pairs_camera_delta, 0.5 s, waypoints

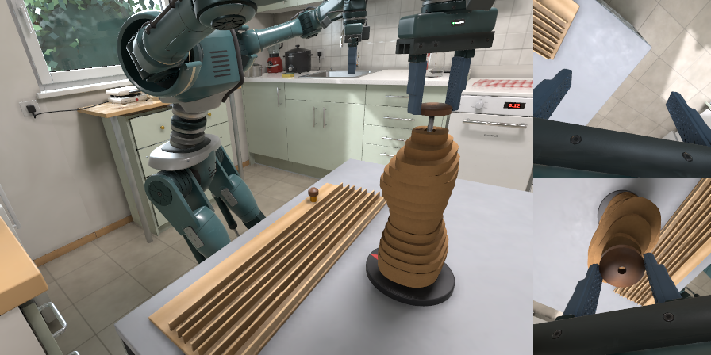R 250 -110 443, 8 91 41, -99 12 -7, 49. L 267 -342 921, 8 91 41, 28 -42 86, 110. Base. Camera 433, -8 -91 -41

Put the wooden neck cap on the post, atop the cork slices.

R: position x=+2 y=+6 z=+3 grip=-10 | L: position x=+0 y=+0 z=+0 | base forward=+0 left=+0 turn_left=+0.0
